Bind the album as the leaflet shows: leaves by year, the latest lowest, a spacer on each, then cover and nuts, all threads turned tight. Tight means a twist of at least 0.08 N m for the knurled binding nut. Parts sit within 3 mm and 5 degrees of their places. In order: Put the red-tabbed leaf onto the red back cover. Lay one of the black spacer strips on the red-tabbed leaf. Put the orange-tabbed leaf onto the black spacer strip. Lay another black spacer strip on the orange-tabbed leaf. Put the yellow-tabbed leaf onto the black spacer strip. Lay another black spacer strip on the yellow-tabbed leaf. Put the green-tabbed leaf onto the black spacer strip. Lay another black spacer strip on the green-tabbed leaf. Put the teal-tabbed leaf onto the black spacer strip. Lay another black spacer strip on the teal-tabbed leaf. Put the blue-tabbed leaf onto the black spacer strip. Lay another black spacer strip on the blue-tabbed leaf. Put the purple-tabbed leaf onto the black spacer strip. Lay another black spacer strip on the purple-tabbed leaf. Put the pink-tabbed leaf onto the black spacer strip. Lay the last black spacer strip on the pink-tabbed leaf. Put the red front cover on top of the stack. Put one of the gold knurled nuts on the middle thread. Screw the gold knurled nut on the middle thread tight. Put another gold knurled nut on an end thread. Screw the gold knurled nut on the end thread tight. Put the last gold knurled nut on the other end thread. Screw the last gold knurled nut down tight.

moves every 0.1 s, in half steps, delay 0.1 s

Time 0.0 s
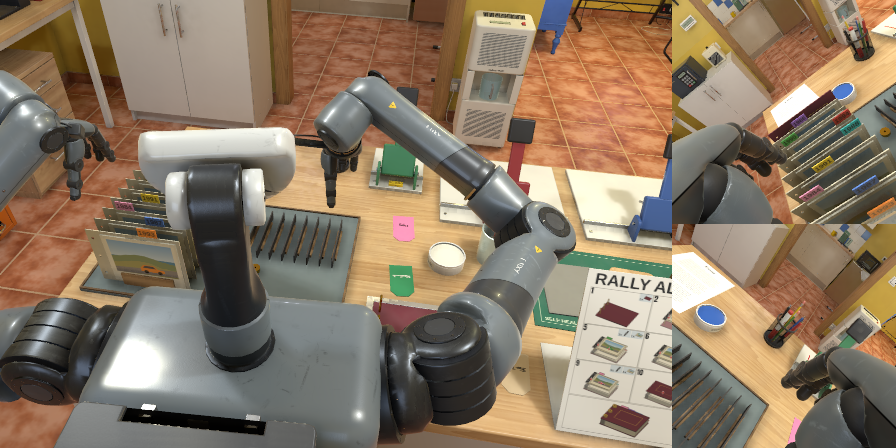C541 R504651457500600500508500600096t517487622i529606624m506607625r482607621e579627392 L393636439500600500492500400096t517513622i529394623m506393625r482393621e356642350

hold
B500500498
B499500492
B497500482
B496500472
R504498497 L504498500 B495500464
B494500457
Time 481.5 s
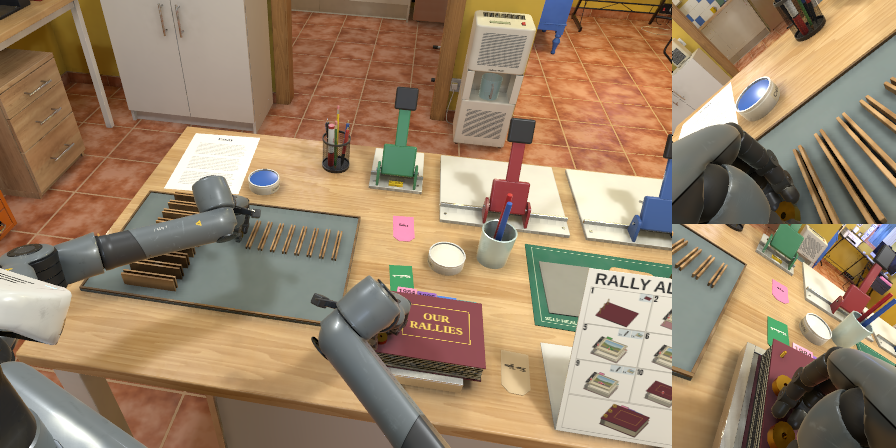C541 R527694397501600499537501593029t517524623i526570624m506570624r487540566e554666294 L444711485500600500494500400015t517470623i525441625m506438625r487459558e376663400

R503498499501388503500
R503498499503392504500m500501501 Lr500499499
R504498500503392504500m500501501
R502498501501392503500 Lt501487497
R501498503501390503500 Lt501488497
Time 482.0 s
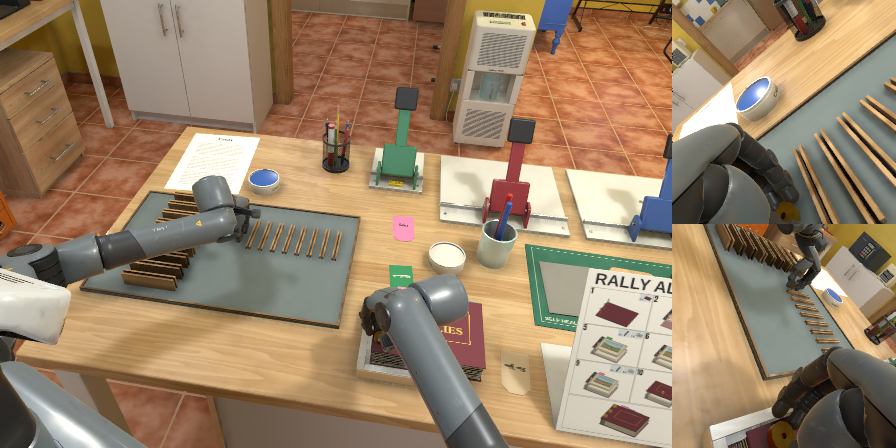C541 R528694397501600500440501580029t517524623i526570624m506570625r487540566e557657292 L444711485500600500494500400015t517471624i525441624m506438625r486458556e376663400

R502498501499388502500
R502498501499388502500t500502500i500497500m500496499 Lt501487497
R502498501499388502500t500504500i500496500m500494499 Lt501485496i500506499m500508497
R499498502500398500500i500496500m500495500e457470588 Lt501483495i499507498m500509496
R499498502498440499500t500503500i500496500m500499500
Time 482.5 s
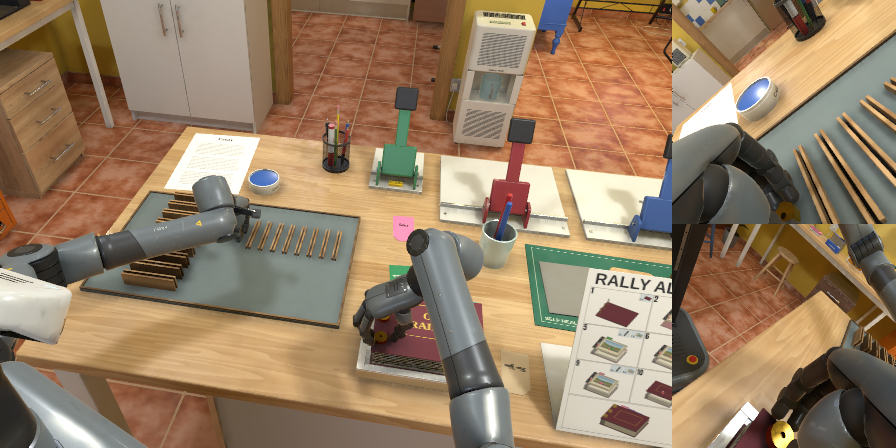C541 R529694397500600501401500490025t517526623i525567624m506567624r487540566e550655316 L444711485500600500494500400015t517471624i525441625m506438625r486458556e376663400

R500498500498480499500t500503500i500496500m500502500
Rt500503500i500496500
Rt500499500i500499500m500501500
R500500500498510499500t500503499i500498499m500497499 Lt501489497i500504498m500507497
R498500499498546499500t500506499i500497499m500496499r500500497
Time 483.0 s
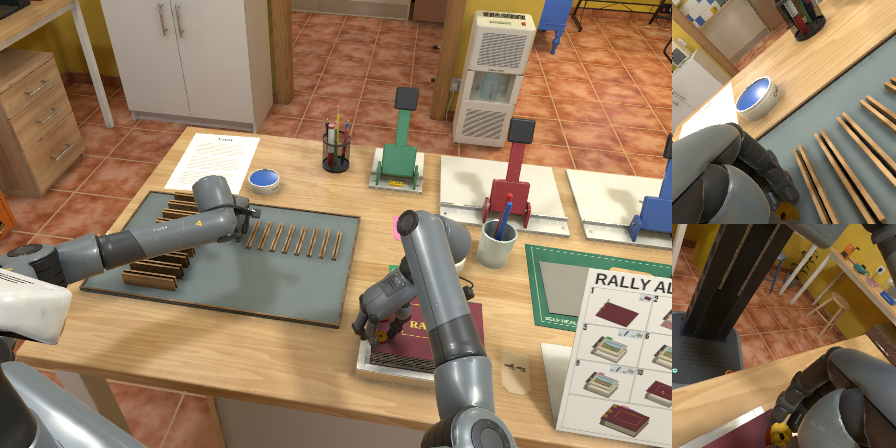C541 R528694397500600501407500463020t517529623i525563625m506567624r487540566e546652322 L444711485500600500494500400015t516470624i525441625m506438625r486458556e376663400

R498500499500582500500e541512429 Lt502487497i500505499m500508497
R498500499500598500500t501506499m500497500r500500497 Lt502485496i500506499
R498500499500600500500t501507498i500496499m500497499r500500497 Lt502483495i499507498m500509496
R498500499500602500500t502508498i500495499m500496499r500500497 Lt501486496i500506497m500508496
R497502501500602500500t502510497i500494498m500495498r500500497 Lt501488497i500505498m500508497
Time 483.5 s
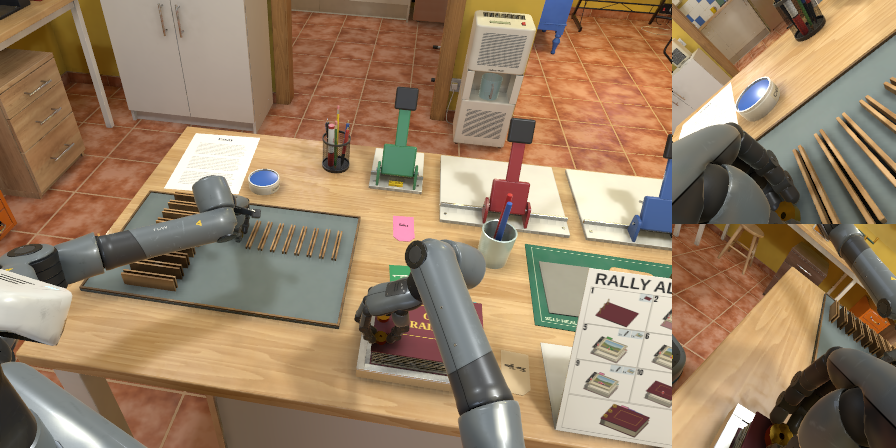C541 R528694397501600499405501532017t516530623i525563624m506565624r487540563e555655305 L444711485500600500494500400015t517470624i525441625m506438625r486458556e376663400

R497502501502602501500t502511497m500494498r500500497 Lt501486496i500505498m500508497
R497502501503600499500t502513496i499493498m500494498 Lt501488497i500505499
R497502501501600498500r500501498 Lt501489497m500507497
R497502501500600500500
R497500501500602500500r500501499
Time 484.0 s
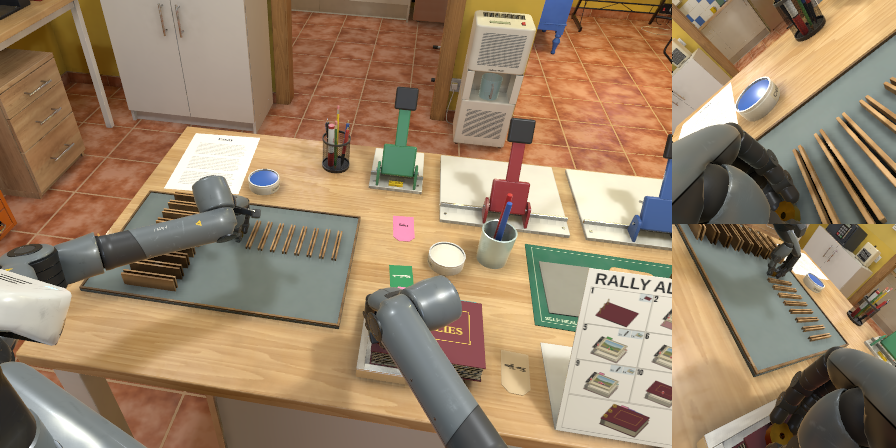C541 R528694397501600499470501595016t517531623i525562624m506564624r487541558e559654289 L444711485500600500494500400015t516470624i525440625m506438625r486458556e376663400

R497500501501602498500t501508498i500495499m500496499 Lt501487497m500508497
R496502503499602497500t500502500i500499500m500498500 Lt502485496i500506498m500509497
R496500503499592497500t500499500i500501500m500500499r500499501 Lt502484495i500507497m500510496
R497500501499554497500t501499500m500501500 Lt501486496i500506498m500509496
R500500500499518497500t501498500i500502500m500501500 Lt501485496
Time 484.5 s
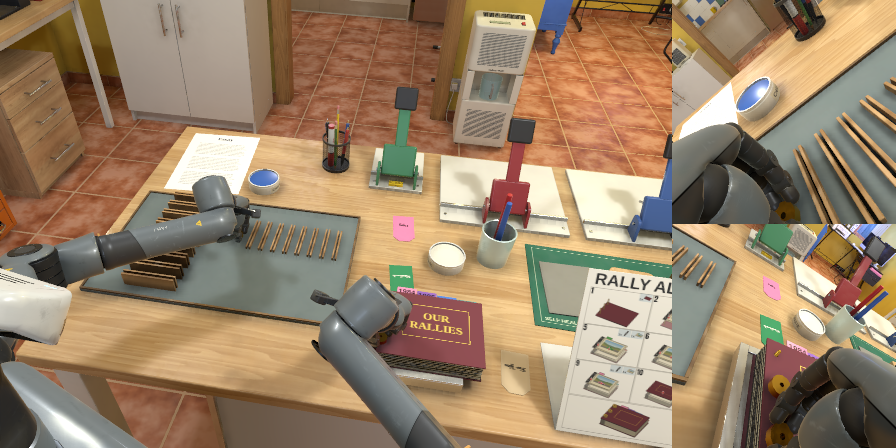C541 R527693398499600500558501581018t516530623i525563625m506566625r487541558e554663297 L444711485500600500494500400015t517470624i525441624m506438625r486458556e376663400

Rt500497500i500502500m500501500 Lt502484495i500506498m500509496
Rt500496500i500504500m500503499
R500500500500500500500t500498500 Lt501487497i500505499m500508497
Rt500499500i500503500m500501500r500500501
R500502500500490500500t500499500i500502500r500500504 Lt501485496i500506498
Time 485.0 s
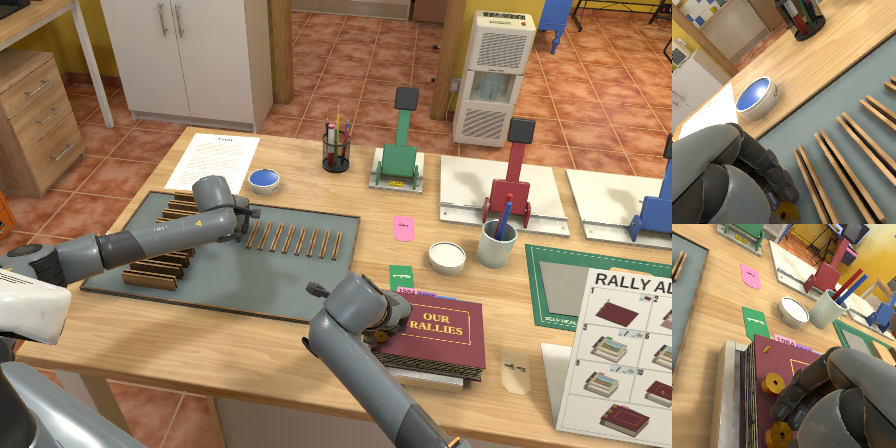C541 R527693398500600500565500576026t516526623i525567625m506569624r487541558e553663299 L444711485500600500494500400015t517470623i525441625m506438625r486458556e376663400

R500502500500450500500t500498501i500502500m500500501r500499506 Lt501484495i500507497m500509496
R499500497499410502500r500500506
R502498496499392502500r500500504e527456444
R501498498502390501500 Lt501486496i500505498
R503498499504392502500r500500501e514454485 Lt501489497i500504499m500508497
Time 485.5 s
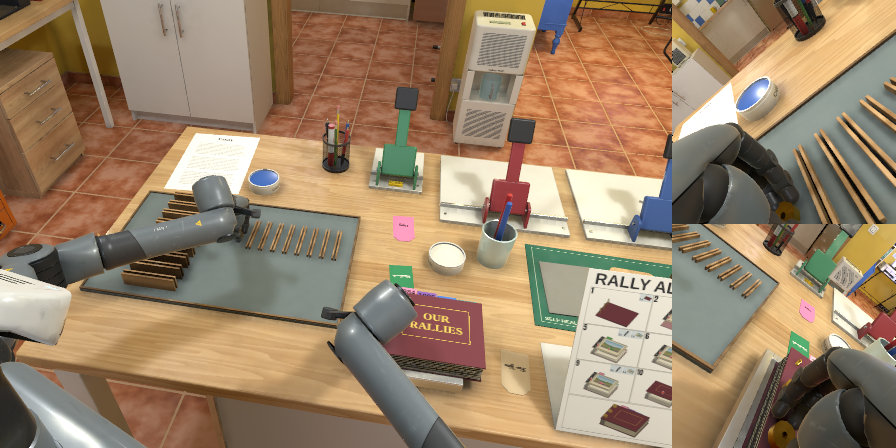C541 R527694397501600498514502599029t516524624i526570625m506570625r487540565e558658290 L444711485500600500494500400015t516470623i525441624m506438625r486458556e376663400

R504498500501396503500t500504500i500498500m500498500r500500501
R504498502501398503500t500507500i500495500m500495500
R500498500501398503500i500495500m500495500
R500496500503430504500t500506500i499495500m500495500 Lt501488497
R499496502501470503500t500501500i499495500m500500499 Lt501486496i500506498m500509496
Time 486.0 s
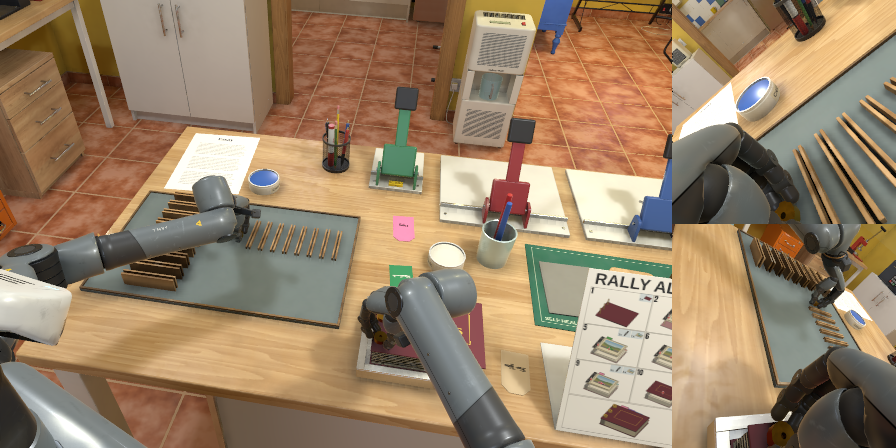C541 R528694397502600500426501568020t517529624i525566625m506566625r487540567e558652295 L444711485500600500494500400015t516471624i525440625m506438625r486458556e376663400

Ri499495500 Lt502484496
Rt500505498i500499499m500497499 Lt501485496
R500500500500504500500t501512497i500498499m500494499r500500498 Lt501488497i500504499m500508497
R500500500498536499500t501514497i500497499m500494499r500500497 Lt501486496i500505498
R499500502498576499500t501515496i500495499m500494498r500500497 Lt501485496i500506498m500509496
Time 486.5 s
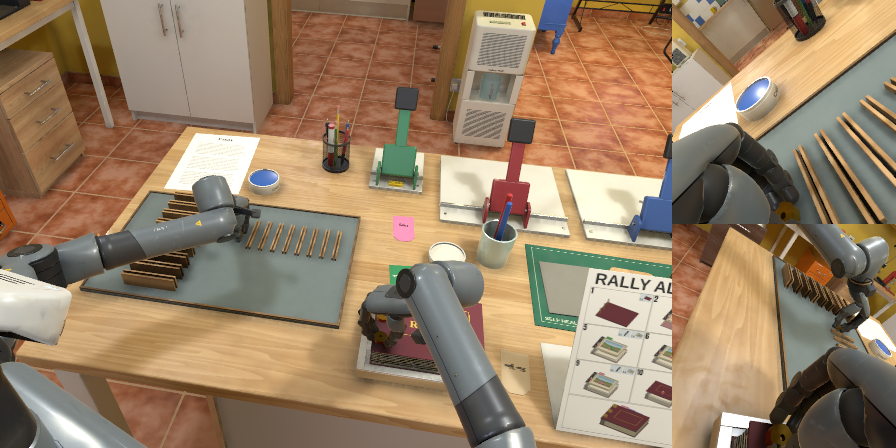C541 R528694397500600500419500558017t517530624i525562625m506564625r487540566e558652297 L444711485500600500494500400015t517470624i525441624m506438625r486458556e376663400

R497500501500594500500m500493498r500500497 Lt501484495m500510496
R497500501500598500500t501515495i499493498m500492497r500500497 Lt501488497i500504499m500508497r500499500
R496500503500600500500t502517495m500491497r500500497 Lt501489497
R496500503501602498500i499492497r500500497
R496500503501604498500t505517495i499493498r500500497 Lt501487496i500506498m500509496
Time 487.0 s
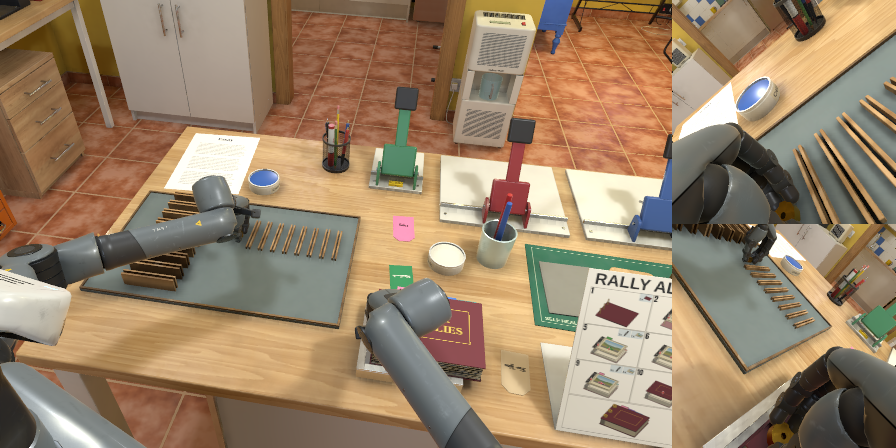C541 R527694397500600499487501599015t514531624i525562625m506565625r487540561e560652288 L444711485500600500494500400015t517470624i525440625m506438625r486457556e376663400

R496500503500602500500t506516495i500494498 Lt501488497i500505499m500508497
R499500502500574500500t502507498i500499499m500495498r500501500 Lt501487496m500509496
R502500501499534497500t498498500i500502500m500499499r500500502 Lt501485496i500506498
Rt498497500i500504501m500499499 Lt501484496m500510496
Rt499497500i500504501m500500499
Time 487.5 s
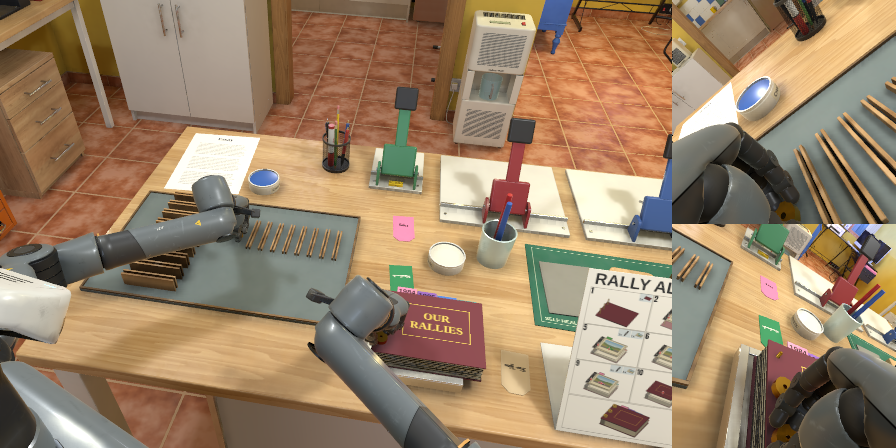C541 R526693398500600500555500583015t515532623i525560624m506568626r487541559e556659297 L444711485500600500494500400015t517471623i525441625m506438625r486457556e376663400

R501500498t499497500i500504500m500501499
Rt499496500i500504500m500502500 Lt501484495
Rt501493500i501506500m500505500r500500503
Rt502495500m500504500r500500504
Rt503497500m500501499r500500505
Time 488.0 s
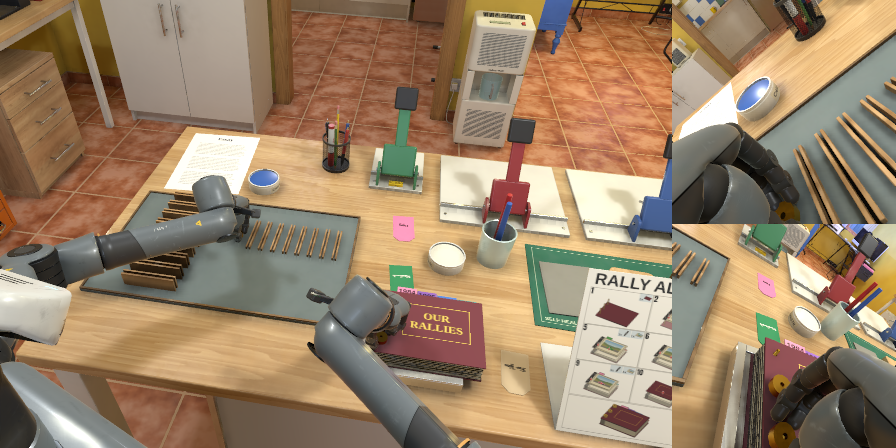C541 R526693397501600500555500583026t514526624i525567624m506571625r487540561e556659297 L444711485500600500494500400015t516470624i525441624m506438625r486457556e376663400

Rm500498499
Rt501500500m500497500
Rr500500501
hold
hold
R500494500 L503486499500502500500
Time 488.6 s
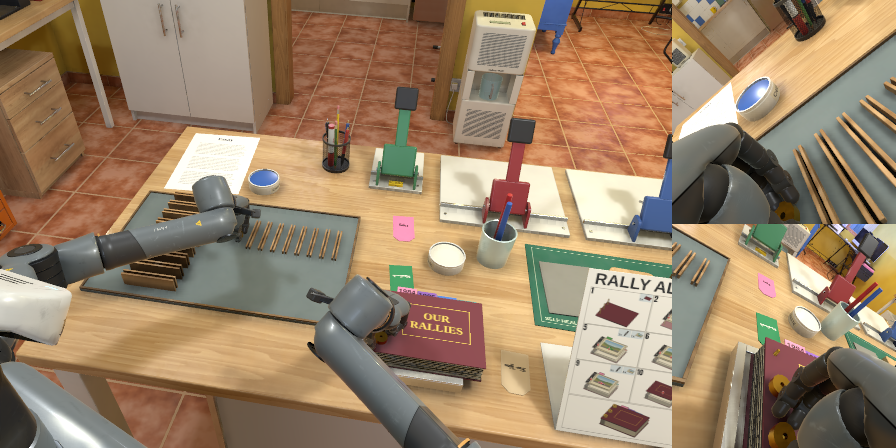C541 R526693398501600500555500583030t516523623i526570624m506570625r487540566e556659297 L444711485500600500493500400015t516470623i525441624m506438625r486457556e376663400

R500486500 L507472495501506498500
R501472498 L523462482503516499500t502489497i500504499m500508496
R503458499 L540464466503526499500e489484503
R512438499 L551474461504532497500
R525424499e511460501 L555490459502534496500
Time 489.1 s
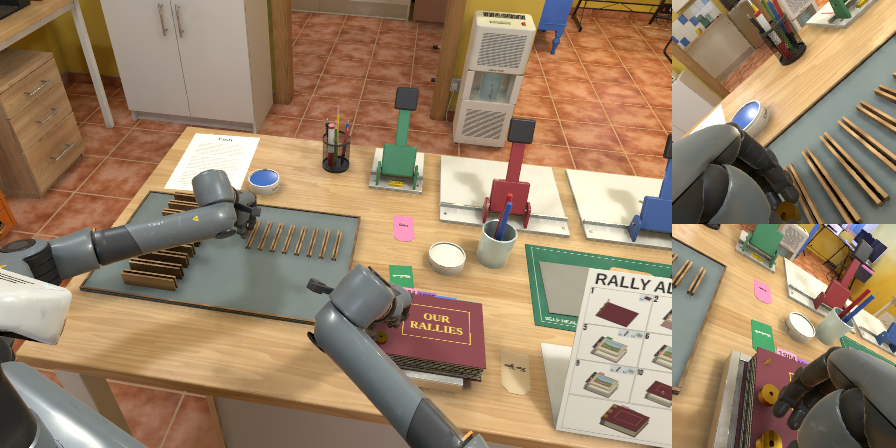C541 R527686398500600500555500583030t516523624i526570624m506570625r487540567e556657298 L451704480501600502479502402015t517471624i525441625m506438624r486457556e374660400

R547426500 L553500458502536496500
R564436499 L553502458504536497500
R557458498 L554504456504536497500t500488497
R541476499 L557506455504536497500m500507497
R521490499 L557506455501536498500
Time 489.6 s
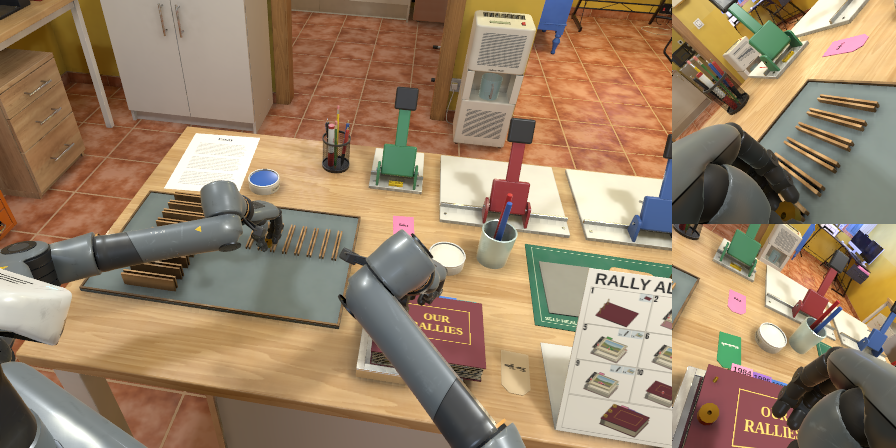C541 R540670397500600499555500583030t516523623i526570624m506570625r487540567e559648295 L466704469504600505448506415015t517471624i525441625m506438624r486457556e374661400

L559504451501536498500
L561500448502536501500m500508497
L563496443501534503500e525492508
L570490439501534503500
L570488437500536504500
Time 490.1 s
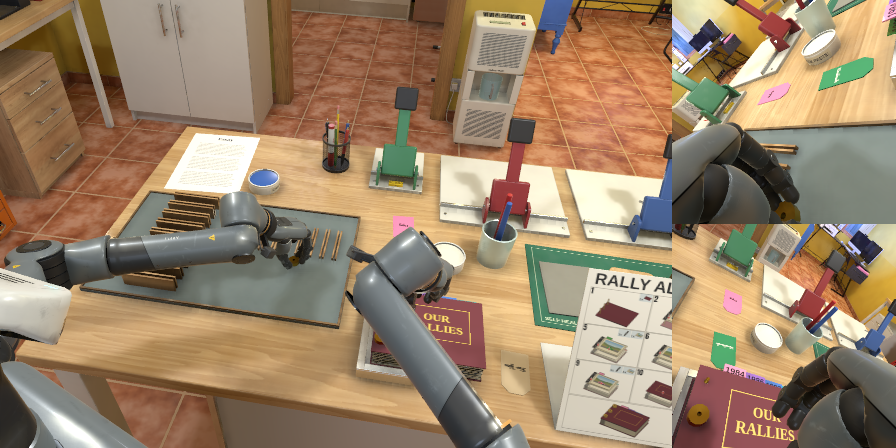C541 R541669397500600500555500583030t516523624i526570624m506570625r487540567e559647294 L483704455505600504423507437015t517471624i525441625m506438624r486457556e379662401

L571482440499536506500
L570472446498536504500
L569468450498536504500t501486496i500505498
L568466452498534504500t501488497i500504499
L567462453498534504500
